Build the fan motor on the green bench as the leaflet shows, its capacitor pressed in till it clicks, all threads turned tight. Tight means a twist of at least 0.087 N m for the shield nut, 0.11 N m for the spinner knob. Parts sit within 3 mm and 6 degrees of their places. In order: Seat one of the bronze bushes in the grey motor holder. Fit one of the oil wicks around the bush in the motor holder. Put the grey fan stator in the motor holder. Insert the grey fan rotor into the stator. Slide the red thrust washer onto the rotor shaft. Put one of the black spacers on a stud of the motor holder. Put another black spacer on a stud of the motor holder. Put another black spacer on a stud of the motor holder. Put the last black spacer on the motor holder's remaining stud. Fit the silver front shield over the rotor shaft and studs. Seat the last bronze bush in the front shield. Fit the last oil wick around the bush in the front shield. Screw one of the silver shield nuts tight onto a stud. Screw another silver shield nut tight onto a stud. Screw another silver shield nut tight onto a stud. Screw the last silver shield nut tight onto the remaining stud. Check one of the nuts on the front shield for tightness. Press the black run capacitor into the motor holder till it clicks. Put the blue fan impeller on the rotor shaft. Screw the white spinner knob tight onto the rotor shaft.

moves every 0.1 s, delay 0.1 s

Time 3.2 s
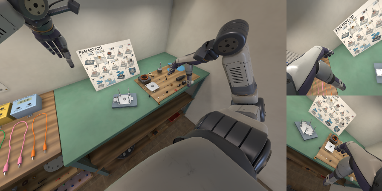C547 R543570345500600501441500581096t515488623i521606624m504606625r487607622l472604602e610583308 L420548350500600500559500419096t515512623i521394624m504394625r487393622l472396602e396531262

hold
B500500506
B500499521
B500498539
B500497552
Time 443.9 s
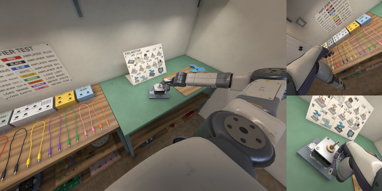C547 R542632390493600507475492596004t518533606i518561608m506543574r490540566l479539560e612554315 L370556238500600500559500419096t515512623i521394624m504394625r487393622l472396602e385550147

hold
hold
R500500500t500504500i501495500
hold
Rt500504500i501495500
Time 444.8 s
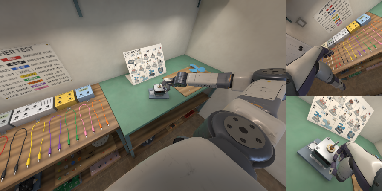C547 R542632391492599507476491597001t518534607i519556609m506543574r490540566l479539560e612554315 L370556238500600500559500419096t515512623i521394624m504394625r487393622l472396602e385550147

R500500499496542503500t500504498i500497498m500500497r500500497l501501497
R500500499496555504500t500504498i500496497m500500497r500500497
R500500498495563504500t500505497i500495497m500500497r500500497l501501498
R500500498495567504500t501506497i501494497m500500497r500500497l500500498
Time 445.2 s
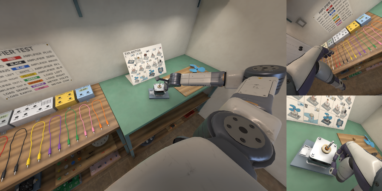C547 R542632390491599507524495597000t517535606i519556608m506544571r490540563l479540556e607554322 L370556238500600500559500419096t515512623i521394624m504394625r487393622l472396602e385550147

R500500498494568503500t501507496i501493496m500500497r500500497l500500498
R499500498494568503500m500500497l500500498
R499499498494566504500m500500497r500501497l500501498e458503529
R499499499494563504500m500500497l500501498
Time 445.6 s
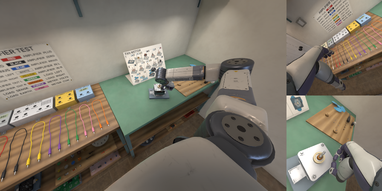C547 R543632390492599508590504544000t517535606i519555607m507544567r490540559l479540554e592556336 L370556238500600500559500419096t515512623i521394624m504394625r487393622l472396602e385550147

R499499499495555504500
R499499499496536502500
R500499500498516501500t501508497i501492496m500501499r500501499l500501499
hold
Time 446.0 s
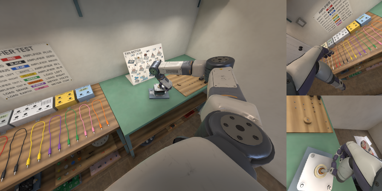C547 R542632389492599508596509475000t517535605i519555608m507544564r490541557l478541552e581557342 L370556238500600500559500419096t515512623i521394624m504394625r487393622l472396602e385550147

hold
Rt502509496i502492495m500501499r500502499
Rt501505498i501496498r500501500
Rt500499500i500499500m500499500r500499500
R501500500501489499500t500497500i499502500m500499501
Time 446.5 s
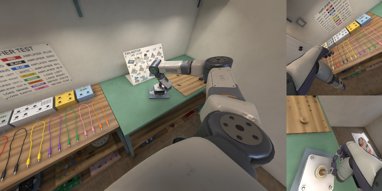C547 R542632389492599507596509472000t517535606i519555608m507545563r490542556l478542551e581557342 L370556238500600500559500419096t515512623i521394624m504394625r487393622l472396602e385550147

R501500500502472498500t500496500i499504500r500499500e512495494
R501500501504453497500
R501499501505441496500i500503500r500500501l500500501
R501498501505435496500t500502500i500503499m500499505r500500503l500499501
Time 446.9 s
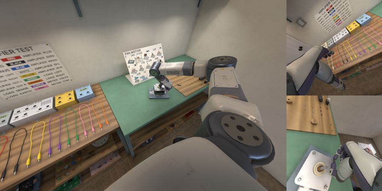C547 R543632389492599507600508503005t517532606i518558609m507544563r490541556l478542551e585556340 L370556238500600500559500419096t515512623i521394624m504394625r487393622l472396602e385550147

R500498501505432496500m500500506r500499503l501498505
R500500502506432496500m500500506r500499506l500499503
R500502502506432496500m500500506l501499506
R500502501506436496500
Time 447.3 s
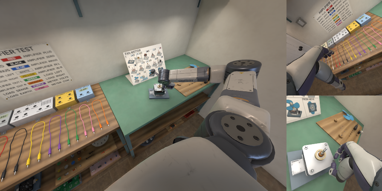C547 R542631390492599506562500578004t517533606i518561608m507544569r490540560l478540555e600555329 L370556238500600500559500419096t515512623i521394624m504394625r487393622l472396602e385550147

R500501500505441496500r500500502l501499504
R500500501505448497500m500500502r500500502e521498472
R500500502503463499500
R500500502502482500500r500500502
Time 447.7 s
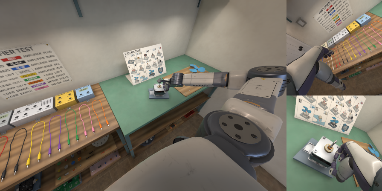C547 R542632390494600507489493599004t517533606i518561608m507543573r490540564l479539559e611554317 L370556238500600500559500419096t515512623i521394624m504394625r487393622l472396602e385550147

hold
hold
Rt500499500i500497500
Ri500495500
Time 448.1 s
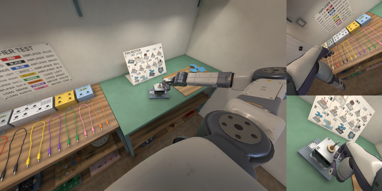C547 R542631390493599507473491596004t517533606i518561608m507543574r490540566l479539559e612553315 L370555238500600500559500419096t515512623i521394624m504394625r487393622l472396602e385550147

hold
R500500500500502500500i500495500
R500500500500507501500i500495500
R500500499499514501500i500499500
